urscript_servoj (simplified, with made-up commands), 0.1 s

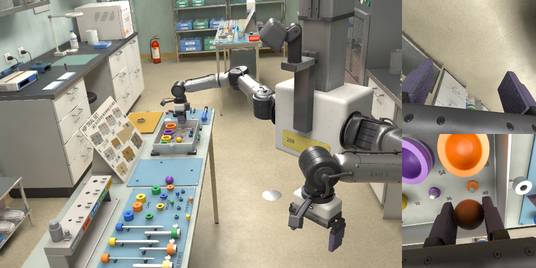R joints 86 123 -97 77 95 -80 -2, 62 -819 76, 0 0 -100, -70 -71 0, 38. L joints 116 57 -104 95 105 -97 37, 525 358 264, 0 0 -100, 0 -100 0, 94. Torso joints 292. Base. Camera 1147 779 864, -55 -73 -42, -77 63 -8
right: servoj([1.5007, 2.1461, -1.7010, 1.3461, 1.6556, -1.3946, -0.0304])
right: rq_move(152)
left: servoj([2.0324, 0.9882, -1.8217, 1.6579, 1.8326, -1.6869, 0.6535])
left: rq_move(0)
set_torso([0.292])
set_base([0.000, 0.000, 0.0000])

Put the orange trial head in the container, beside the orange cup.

right: servoj([1.5230, 2.1235, -1.7612, 1.2978, 1.6573, -1.3521, -0.0585])
right: rq_move(178)
set_base([0.000, 0.000, -0.0001])
